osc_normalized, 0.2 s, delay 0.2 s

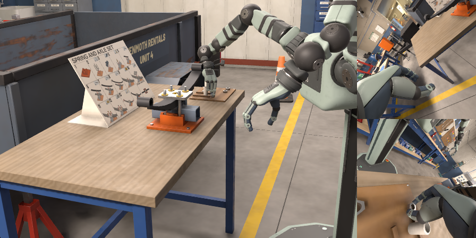R 365 -489 824, 0 4 -100, 2 100 4, 6, tips 13 26 104, 13 53 105, 5 37 58, -8 34 52. L 433 379 999, 0 0 -100, -97 25 0, 40, tips 37 -22 103, 17 -75 105, 6 -75 107, -11 -74 102. Base. Camera 791 1357 1388, -13 -93 -34, -99 15 -3

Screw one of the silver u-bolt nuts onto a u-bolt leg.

[0.002, 0.000, 0.046, 0.000, 0.000, 0.000, 1.00, 0.000, 0.000, 0.000, 0.000, 0.000, 0.000, 0.000, 0.000, -0.009, 0.000, 0.000, -0.011, 0.000, 0.000, 0.000, 0.000, 0.000, 0.000, 0.01, 0.000, 0.000, 0.000, 0.000, 0.000, 0.000, 0.000, 0.000, 0.000, 0.000, 0.000, 0.000, 0.000, 0.000, 0.000]
